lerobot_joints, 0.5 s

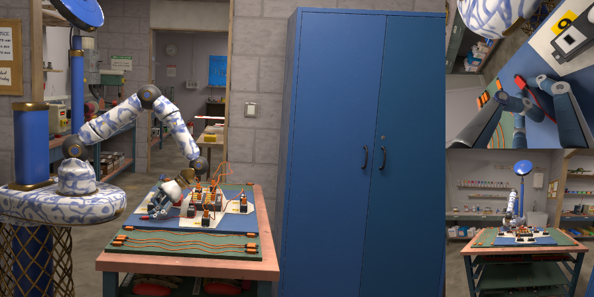R joints -31 47 -18 102 -3 76 -20, 361 37 58, -59 -42 -70, 57 41 -72, 33, tips 0 28 102, 20 11 146, -20 11 147. Torso joints 573. Base. Camera 1150 -1338 555, -34 93 -15, 93 35 4
{"j1.pos": -31.0, "j2.pos": 46.6, "j3.pos": -17.6, "j4.pos": 102.2, "j5.pos": -2.9, "j6.pos": 76.1, "j7.pos": -20.1, "grip.pos": 23, "thumb_x.pos": 0.0, "thumb_y.pos": 28.2, "thumb_z.pos": 102.4, "index_x.pos": 19.5, "index_y.pos": 11.4, "index_z.pos": 146.2, "middle_x.pos": -19.6, "middle_y.pos": 11.3, "middle_z.pos": 146.7, "t1.pos": 573.2, "forward.pos": 0.0, "left.pos": 0.0, "turn_left.pos": 0.0}

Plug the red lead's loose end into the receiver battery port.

{"j1.pos": -30.3, "j2.pos": 47.5, "j3.pos": -17.5, "j4.pos": 103.3, "j5.pos": -2.4, "j6.pos": 74.2, "j7.pos": -19.9, "grip.pos": 23, "thumb_x.pos": 0.0, "thumb_y.pos": 28.2, "thumb_z.pos": 102.4, "index_x.pos": 20.0, "index_y.pos": 11.3, "index_z.pos": 146.5, "middle_x.pos": -19.6, "middle_y.pos": 12.0, "middle_z.pos": 146.9, "t1.pos": 573.2, "forward.pos": -0.1, "left.pos": 0.0, "turn_left.pos": 0.0}
